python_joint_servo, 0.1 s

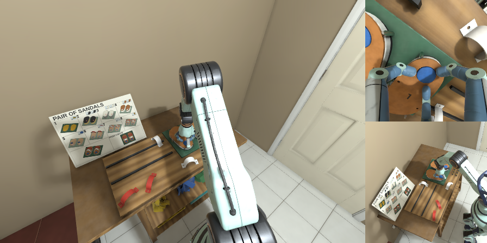R joints 42 40 98 8 37 -124, 369 -353 48, -1 0 -100, 24 97 0, 44, tips 0 -30 133, 26 15 132, -26 15 132. Torso joints 278. Base. Camera 23 142 737, 46 -61 -65, -80 -60 0
arm.servo_j([0.729, 0.704, 1.706, 0.141, 0.642, -2.166])
arm.gripper.move(0.044)
arm.move_thumb(0.000, -0.030, 0.133)
arm.move_index(0.026, 0.015, 0.132)
arm.move_middle(-0.026, 0.015, 0.132)
torso.move(0.278)
base.move(0.000, 0.000, 0.000)

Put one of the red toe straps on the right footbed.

arm.servo_j([0.731, 0.686, 1.710, 0.138, 0.657, -2.165])
arm.move_thumb(0.000, -0.029, 0.133)
arm.move_index(0.025, 0.015, 0.132)
arm.move_middle(-0.025, 0.015, 0.132)
